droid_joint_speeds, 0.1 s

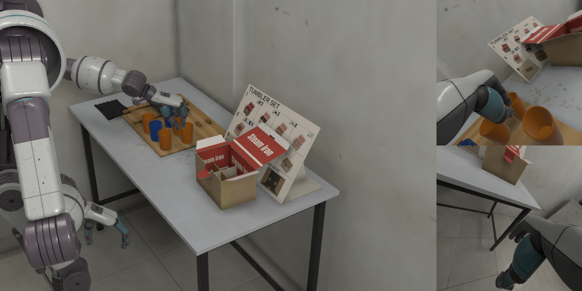R joints 3 53 -76 128 -31 -87 112, 170 -189 685, 0 1 -100, 91 -42 0, 97, tips 22 -1 153, 30 117 154, 6 117 154. L joints 18 53 -37 112 19 -35 35, 594 240 813, 25 -10 -96, -90 33 -27, 0, tips 21 -49 153, 25 -67 155, 9 -55 82. Torso joints 555. Base. Camera -42 -1665 1926, 33 79 -52, 92 -40 -1

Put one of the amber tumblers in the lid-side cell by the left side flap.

[0.00, 0.00, 0.00, 0.00, 0.00, 0.00, 0.00, 0.18, 0.000, 0.000, 0.000, 0.000, 0.000, 0.000, 0.000, 0.000, 0.000, 0.06, 0.04, 0.11, 0.28, 0.04, -0.35, 0.10, 1.00, 0.000, 0.000, 0.000, 0.000, 0.000, 0.000, 0.000, 0.000, 0.000, 0.000, 0.000, 0.000, 0.00]
